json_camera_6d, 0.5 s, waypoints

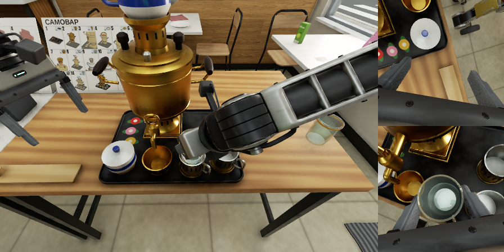R 10 41 409, -30 22 93, 86 -36 36, 67. L -277 -9 349, 22 76 61, -49 63 -61, 100. Base. Head 0 46. Camera 441, 0 -69 -72
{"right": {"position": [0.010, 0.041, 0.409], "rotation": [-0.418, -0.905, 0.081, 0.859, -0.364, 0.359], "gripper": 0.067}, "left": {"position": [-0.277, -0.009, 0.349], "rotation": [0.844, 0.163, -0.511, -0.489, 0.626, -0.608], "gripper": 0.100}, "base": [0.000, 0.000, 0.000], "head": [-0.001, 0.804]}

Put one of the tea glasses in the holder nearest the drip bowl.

{"right": {"position": [0.011, 0.052, 0.420], "rotation": [-0.418, -0.905, 0.080, 0.859, -0.365, 0.359], "gripper": 0.058}, "left": {"position": [-0.276, -0.009, 0.349], "rotation": [0.844, 0.163, -0.511, -0.489, 0.626, -0.608], "gripper": 0.100}, "base": [0.000, 0.000, 0.000], "head": [-0.002, 0.803]}
